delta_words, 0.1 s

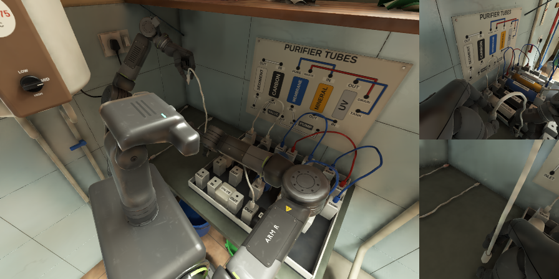R -13 580 603, -30 94 14, 44 1 90, 30, tips 15 24 124, 24 69 126, 7 69 125, -10 40 66, -21 39 60. L -88 289 729, 18 80 -57, -95 0 -31, 1, tips 16 -36 124, 16 -60 126, 7 -45 62, -10 -43 56, -22 -42 51. Base. Camera 1569, 0 65 76, 100 0 0

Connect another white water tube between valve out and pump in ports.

R right 0 close 1t500500500m500501500l500500500 L right 0 tipaway 0 close 1t502486495i503516494m500500501r500500500l501500500 B500500500
